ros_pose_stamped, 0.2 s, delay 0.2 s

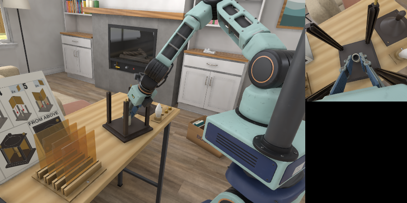R 463 236 874, 51 12 -85, 23 -97 0, 26. Base. Camera -228 571 1277, 77 -51 -39, -52 -85 8
pose: {position: {x: 0.4631, y: 0.2359, z: 0.8736}, orientation: {x: -0.956, y: -0.111, z: -0.269, w: 0.030}}
gripper: {position: 0.0255}
base: {forward: 0.0000, left: 0.0000, turn_left: 0.000}

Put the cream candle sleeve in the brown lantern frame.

pose: {position: {x: 0.4637, y: 0.2351, z: 0.8736}, orientation: {x: -0.956, y: -0.111, z: -0.269, w: 0.030}}
gripper: {position: 0.0397}
base: {forward: -0.0002, left: 0.0001, turn_left: 0.000}
